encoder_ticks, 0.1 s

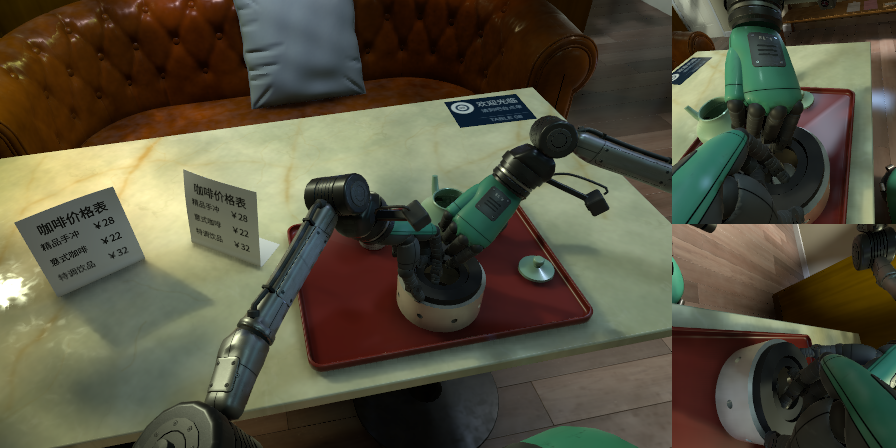R joints 75 33 -58 96 91 -73 -75, 535 -4 78, 35 16 -92, -49 87 -3, 15, tips 15 25 124, 15 65 125, 7 45 63, -10 43 56, -22 42 51. L joints 76 44 -60 98 97 -73 -9, 499 68 78, -36 -11 -93, -46 88 7, 15, tips 15 -25 125, 15 -65 125, 7 -45 62, -10 -43 56, -22 -42 51. Torso joints 149. Base. Camera 76 341 651, 70 -23 -67, -35 -94 -4
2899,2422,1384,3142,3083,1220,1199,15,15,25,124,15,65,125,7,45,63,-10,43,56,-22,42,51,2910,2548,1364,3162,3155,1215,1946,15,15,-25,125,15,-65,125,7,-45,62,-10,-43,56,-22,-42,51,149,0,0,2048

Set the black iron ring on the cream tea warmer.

2899,2425,1385,3142,3084,1218,1196,15,15,24,124,15,66,125,7,45,63,-10,43,56,-21,42,51,2910,2553,1365,3167,3157,1213,1949,15,15,-24,125,15,-66,125,7,-45,63,-10,-43,56,-22,-42,51,149,0,0,2048
